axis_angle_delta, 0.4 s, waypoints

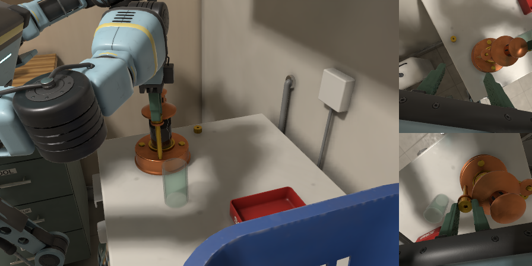R 490 4 175, 0 0 -100, 6 100 0, 24. L 461 195 240, 37 -17 -91, -41 -91 0, 72. Base. Camera 553 -681 537, 5 85 -52, 100 -6 -1

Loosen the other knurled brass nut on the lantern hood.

right position: -0.1 0.0 -0.1; rotation: 0.00 0.00 1.00 52.5; gripper: 1.3
left position: 0.0 0.0 0.0
base: 0.0 0.0 0.0
